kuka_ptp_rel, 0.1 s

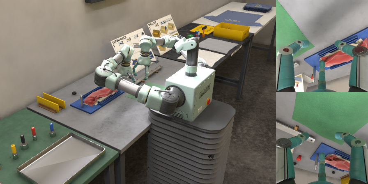R joints 105 40 -84 113 -120 120 123, 457 -174 937, 10 1 -99, 1 100 1, 75, tips 0 -46 147, 40 23 147, -39 23 147. L joints 104 18 -84 103 -121 120 134, 461 31 938, 10 1 -100, 1 100 1, 75, tips 0 46 147, 39 -23 147, -40 -23 147. Torso joints 217. Base. Camera -584 1399 1822, 50 -73 -48, -82 -57 0

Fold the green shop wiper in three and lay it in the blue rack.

R: PTP_REL {A1 0.06, A2 3.71, A3 -0.36, A4 1.66, A5 0.49, A6 0.41, A7 -1.84}
R: GRIP(76.1)
L: PTP_REL {A1 -0.83, A2 -2.85, A3 0.79, A4 -0.79, A5 0.32, A6 0.15, A7 2.42}
L: GRIP(75.8)
